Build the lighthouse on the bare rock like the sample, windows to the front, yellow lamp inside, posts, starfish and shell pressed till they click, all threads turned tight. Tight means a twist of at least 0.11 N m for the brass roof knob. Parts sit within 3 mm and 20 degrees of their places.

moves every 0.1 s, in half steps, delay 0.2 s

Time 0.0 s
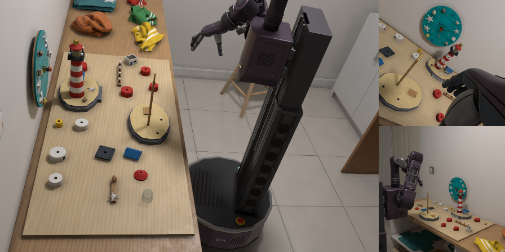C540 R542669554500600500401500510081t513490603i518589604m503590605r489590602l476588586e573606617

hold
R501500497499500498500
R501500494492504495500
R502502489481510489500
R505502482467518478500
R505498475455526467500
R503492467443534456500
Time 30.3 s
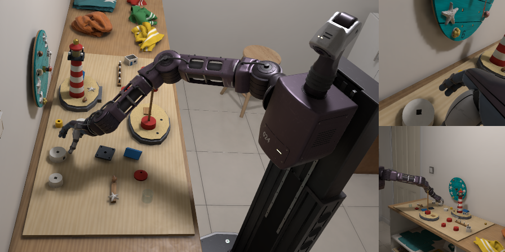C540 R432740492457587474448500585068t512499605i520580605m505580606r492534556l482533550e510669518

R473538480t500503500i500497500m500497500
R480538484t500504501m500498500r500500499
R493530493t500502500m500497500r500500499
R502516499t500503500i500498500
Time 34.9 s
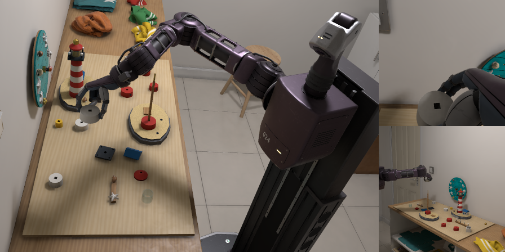C540 R457680464485587453405500531049t513507605i520569605m505569605r492535547l482535542e519643539

B461473455
B454469447
R504498502 B450467441
R502498496500498500500 B450467440
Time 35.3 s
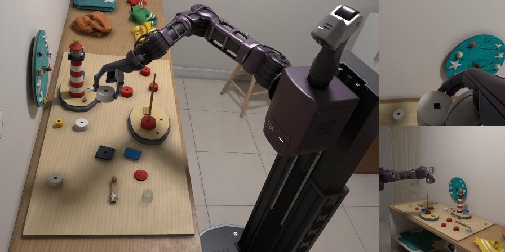C540 R469679501479587455409500542049t513507605i520569605m505569605r492535547l482535542e540643567

B452469444
R500500493 B458473451
B467478461
B478485473
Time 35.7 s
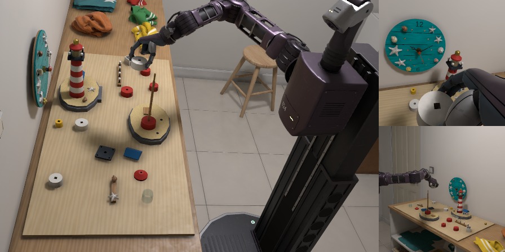C540 R490679546472586458417500556049t513507605i520569605m505569605r492535547l482535542e571643598

B490493487
hold
hold
hold
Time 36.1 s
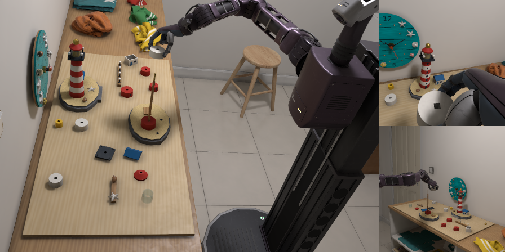C540 R498679558470586460420500560049t513507605i520569605m505569605r492535547l482535542e581643606

hold
hold
hold
hold
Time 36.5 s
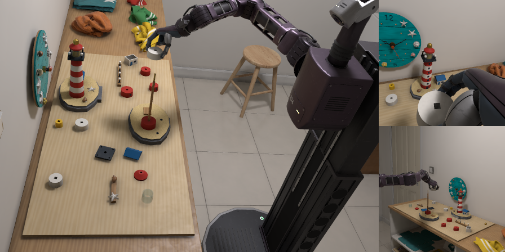C540 R498679558470587460420500560049t513507605i520569605m505569605r492535547l482535542e581643606

R503500491500496500500
R506500484500492500500
R515502471500484500500
R520504461500478500500
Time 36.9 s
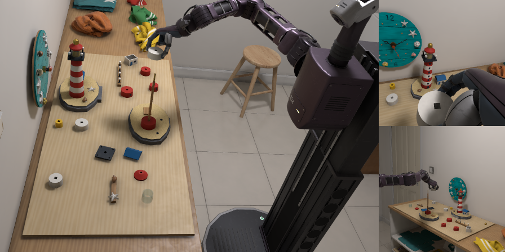C540 R498680557471586459419500558049t513507605i520569605m505569605r492535547l482535542e581644606

R521506455500476500500
R520506454500476500500
R517504463500480500500
R511500474500486500500
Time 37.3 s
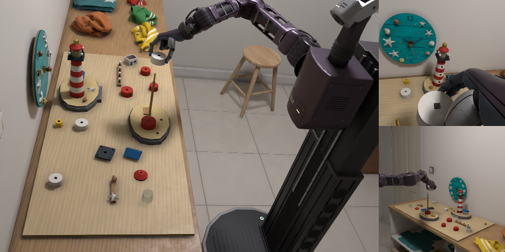C540 R502681549477587455411500545049t513507605i520569605m505569605r492535547l482535542e581644606

hold
R503498493
hold
hold
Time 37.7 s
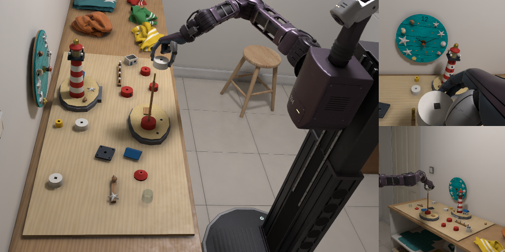C540 R503681546480587454408500540049t513507605i520569605m505569605r492535547l482535542e580644606

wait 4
R496500486
R490502473
R484504458502498499500
R481508453
R486516464
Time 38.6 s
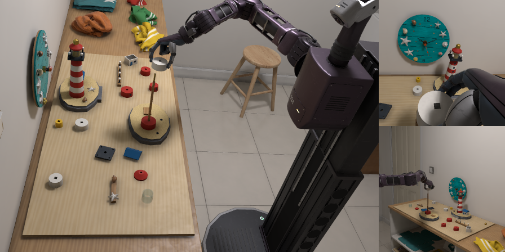C540 R502681543480587454408500540049t513507605i520569605m505569605r492535547l482535542e578644605

R494524480e485504488
R500532496e496506498
R502538499
R502542499
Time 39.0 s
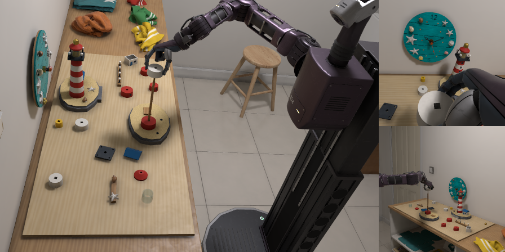C540 R499686537481587454408500539049t513507605i520569605m505569605r492535547l482535542e572644600

R502544496
R502556496
R503568498
R502578499
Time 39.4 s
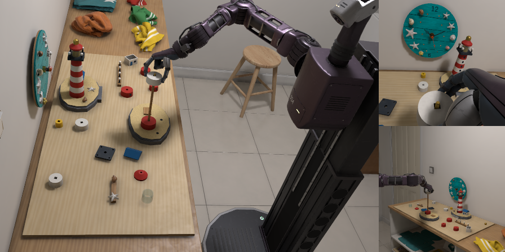C540 R499695537481587454408500539049t513507605i520569605m505569605r492535547l482535542e572648600

R502584499e494536494
R502588499e493534493
R502586499
R503588498
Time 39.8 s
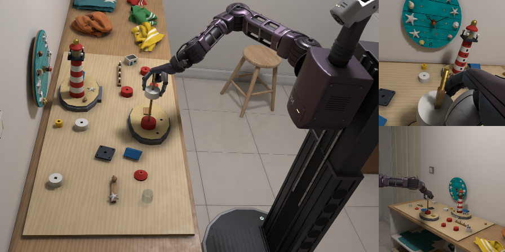C540 R499709537481587454408500539049t512507605i520569605m505569605r492535547l482535542e571654599

R503586498
R502584499
R502578499e495542484
R502558499e493528485
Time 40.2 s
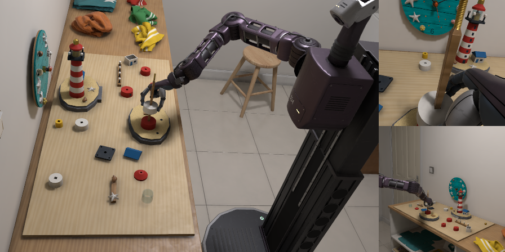C540 R499729537481587454408500539049t512507605i520569605m505569605r492535547l482535542e569665596

R503536498t501509500i500496500m500495500r500501500
R503516498t500503500i500499500m500498500r500501500
Rt500499500i500501500m500501500r500499500
Rt500497500i500503500m500503500r500499500
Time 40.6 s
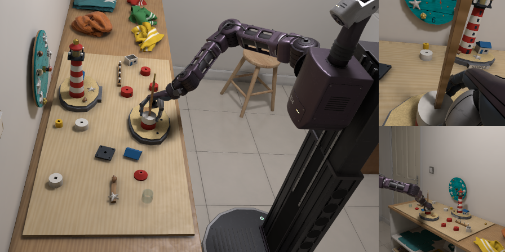C540 R499738537481587454408500539049t513507605i520569605m505569605r492536547l482535542e568669594

Rt500495500i500505500m500505500
Rt500491500i500510500m500510500r500498502l501498502
Rt500495500i500508500m500508500r500499505l500499504
Ri500504500l500499503
Rm500501500r500500503l500500505
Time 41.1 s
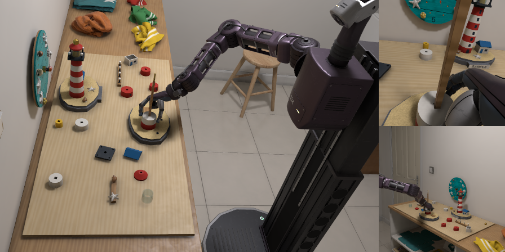C540 R499738537481587454408500539062t512501605i520575605m505575605r492534547l482534543e568669594

Rr499501503
Rr499500503
hold
Rr500500502
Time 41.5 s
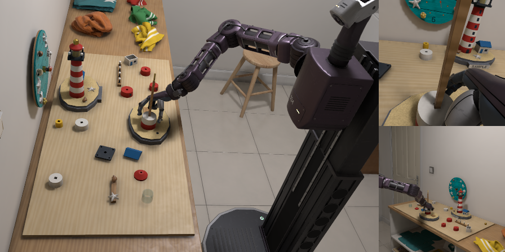C540 R499738537481587454408500539068t512499605i520580605m505580605r492534553l482533549e568669594

hold
R502496503
R507488510
R509476525l501500501
R509462544500502500500
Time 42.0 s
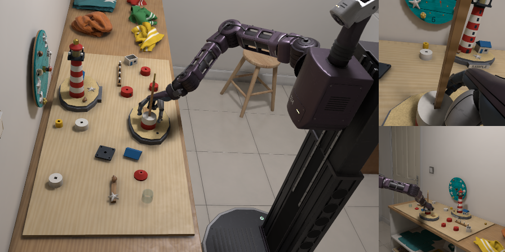C540 R499738537481587454408500539068t512499605i520580605m505580605r491534555l482533549e568669594

R501460564500510500500t500503500i500499500m500498500
R484470582500520500500t500508501i500496501m500496500r500500498l500500499
R467482593500528500500t500502500i500499500m500499500r500499500l500499500
R459490598500530500500t500498500e508490509
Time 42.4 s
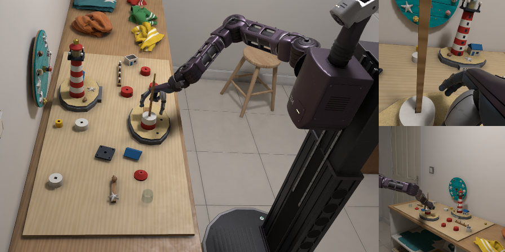C540 R500731547479587455410500543066t513501605i520579605m505579605r491534555l482533550e574664601

R455496600501532502500r500500501e502490503
R454502601501534502500
R454512599501534502500
R458526596500534500500
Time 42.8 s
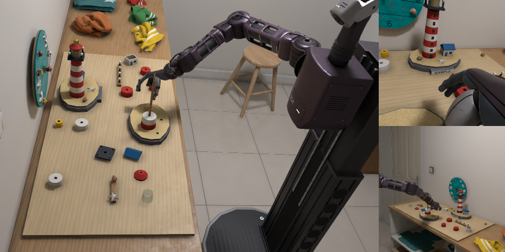C540 R492730565471587460419500558064t512501605i520578605m505578605r492533555l482532550e575663602

R461536587500534500500
R466542577501530502500
R475538557501524502500e476524470
R483526537501516502500
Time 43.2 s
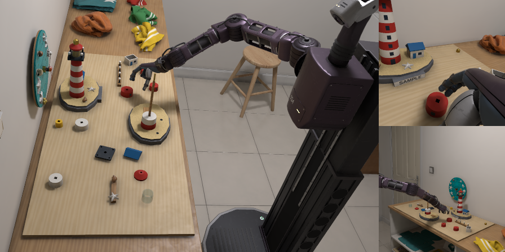C540 R482735586462587468436501577065t512500605i520578605m505578605r492534556l482532550e572667598

R491514520
R497506507502504499500
hold
hold
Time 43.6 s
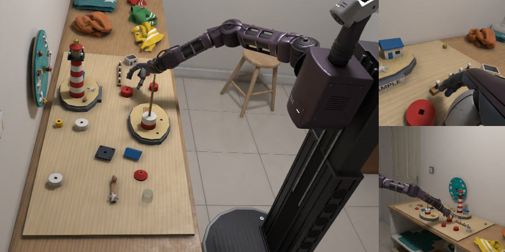C540 R479740594459586472444500583065t512500605i520578605m505578605r492534556l482532550e569670594

hold
R495506492
R487516487
R478532481
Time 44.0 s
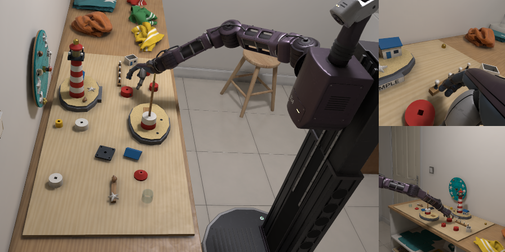C540 R478741594459587472444500583065t512500605i520578605m505578605r492534556l482532550e568670594

R475540480t500503500i500497500m500497500
R480538484
R493530493
R501516497t500502500i500498500m500498500
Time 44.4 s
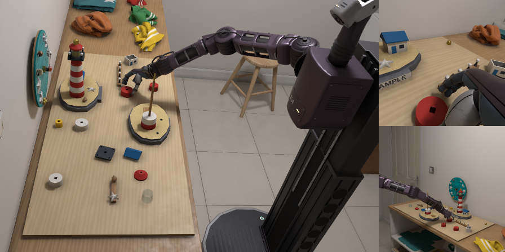C540 R474748590459587472444500583061t513502605i520576605m505576605r492534556l482532550e563676585

Rt500501500i500499500m500499500
Rt500502500i500498500m500498500r500500499
Ri500495500m500495500r500500499
Rt500503500r501500500
Ri500495500m500495500r500500501
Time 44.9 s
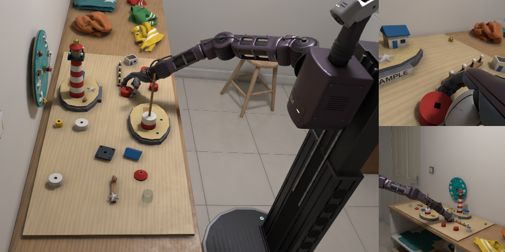C540 R474750590459587472444500583057t513504605i520574605m505574605r492534555l482532550e563678583

Ri500495500m500495500
Rt500503500i500495500m500495500
Rt500498500i500495500m500495500
Rt500501500i500499500m500499500
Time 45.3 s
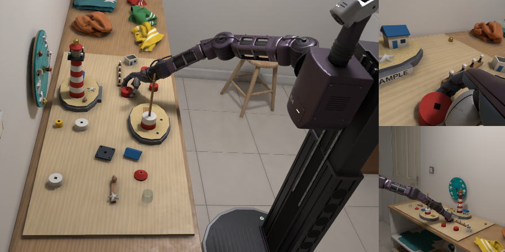C540 R473750590459587472444500583049t513506605i520568605m505568605r492534556l482532550e563678583

Rt500507500i499498500m500498500r500500498l500501499
Rt501513499i499497499m500497499l501500498
Rt501513499i499496499m500496498r500500497l501500498
Rt501513499i500493499m500493498l501500498
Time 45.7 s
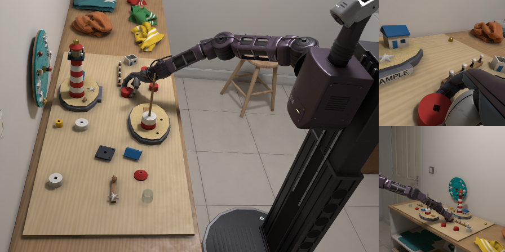C540 R473750590459587472444500583047t513506605i520566606m505566606r492534555l482533550e563678583

Rt500512499r500500498l500500498
Rr500500498l500500498
Rr500500498l500500498
hold
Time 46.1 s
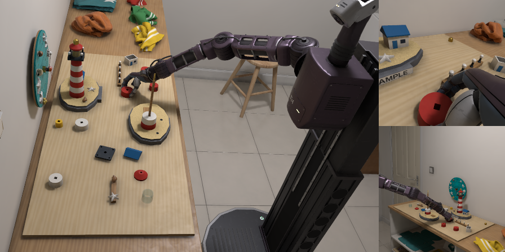C540 R473750590459587472444500583046t513507605i520566605m505566605r492533552l483533547e563678583

Rr500500498l500501498
R503492498
R503480498
R504462495501498502500r500501498l500501499
R506442491501496502500
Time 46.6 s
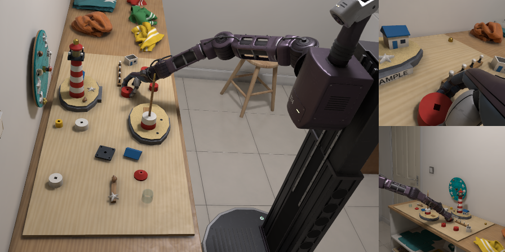C540 R474749590459587472444500583046t513507605i520566605m505566605r492533549l482534544e563677584

R513426480500488500500e519446547
R522416464498478501500e525436553
R531412449500470500500
R537410440500464500500r500501499l500501499
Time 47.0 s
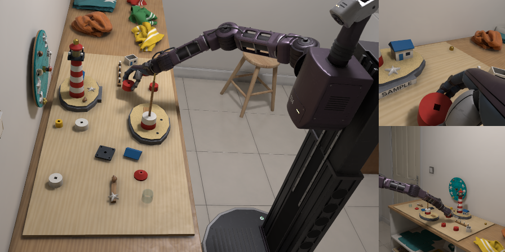C540 R475736587460587469438500579046t513507605i520566605m505566605r492534548l482535544e567667593

R540410436499460498500
R540412436499460498500
R539414435499460498500
R539414435500460500500
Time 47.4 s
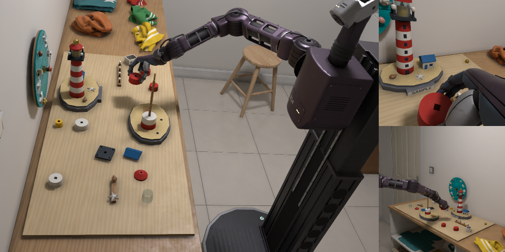C540 R482721576468587462423500564046t513507605i520565605m505566605r492535547l482535543e572659600

R539412435500460500500e525460517
R539412435500460500500e521462515
R538412433497460499500e515464509
R536412434497460499500e510470505
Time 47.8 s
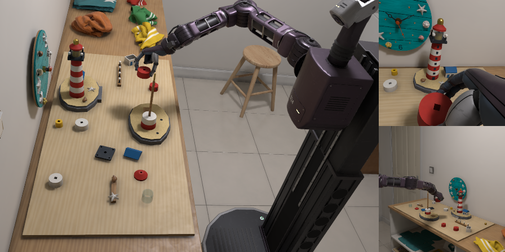C540 R490704564479587455409499541046t513507605i520565605m505566605r492535547l482535543e578651605

R534418438500464500500e509472503
R531426444500468500500e504474500
R526442455500474500500
R518460469500482500500
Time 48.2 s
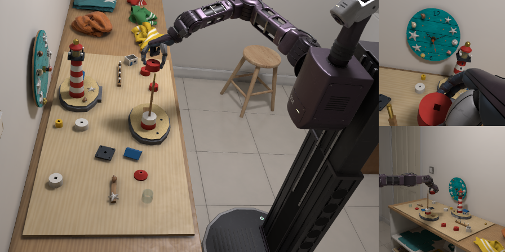C540 R497686550492587451401500515046t513507605i520565605m505566605r492535547l482535543e580644606

R511478484500490500500
R505492492
R502498496
hold
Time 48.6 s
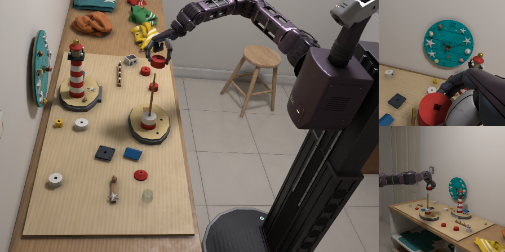C540 R500681546496587450400500507046t513507605i520565605m505566605r492535547l482535543e580642606

hold
R499500484
R498502471500498500500
R494506454502498499500
R492512448
R496518460
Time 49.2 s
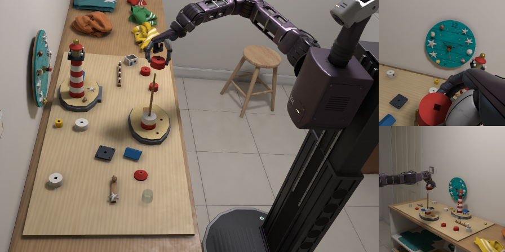C540 R499681543497587450400500506046t513507605i520565605m505566605r492535547l482535543e577641604

R500526481
R502534496
R502540499
R503544498
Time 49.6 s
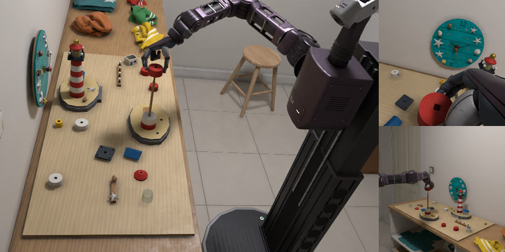C540 R498685537497587451400500506046t513507605i520565605m505566605r492535547l482535543e574643601

R502548496
R502560499e492516495
R502574499
R502584499500500500500
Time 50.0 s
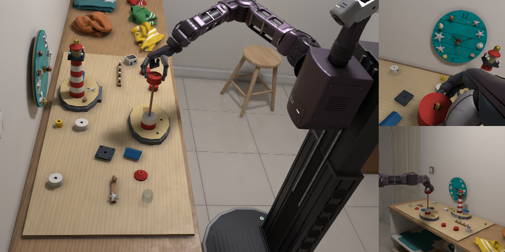C540 R498693537497587451400500506046t513507605i520565605m505566605r492535547l482535543e573645601

R503590498
R503590498
R502590499
R502586499
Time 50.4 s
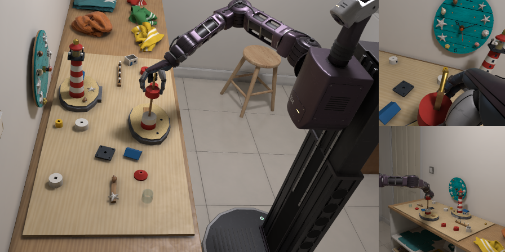C540 R498711537498587451400501505046t513507605i520565605m505566605r492535547l482535543e571654599

R503582498
R503560498
R502538499t501510499i499495499m500495499r500501500
R502518499t500503500i500498500m500498500
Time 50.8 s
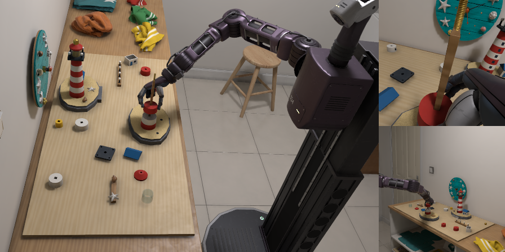C540 R498728537498587451400501505046t513507605i520566605m505566605r492535547l482535543e569663597

Rt500499500i500501500m500501500r500499500
Rt500497500i500504500m500503500r500499500
Rt500495500i500505500m500505500
Rt500491500i500512500m500512500r500500503l500499503
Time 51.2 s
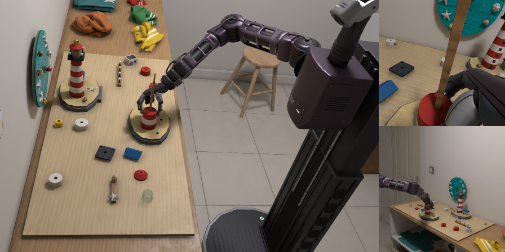C540 R498732537498587451400500505049t513505604i520567605m505567605r492535547l482535543e569664596

Rt500496500i500509500m500510500r500499503
Rm500506500r500499506l501498504
Rt500502500l500499502
Rr500499503l501498503
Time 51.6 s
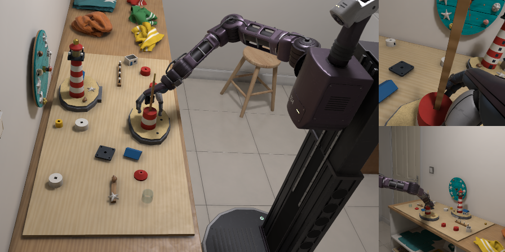C540 R498732537498587451400500506066t513499605i520577605m505578605r492534550l482534545e569664596

Rr500500502
Rr499500502l500500503
Rl500500501
Rl500500501
R501494502
R502488511
